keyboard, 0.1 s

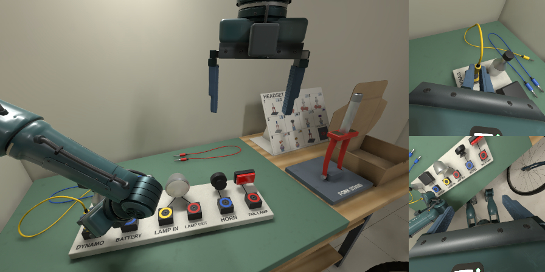R 77 86 288, 0 100 0, 99 0 -10, 110. L -281 367 301, -79 55 26, 31 0 95, 12. Base. Head 6 27. Camera 460, 0 45 89, 100 0 0

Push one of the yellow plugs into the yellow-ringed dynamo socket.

L> x12
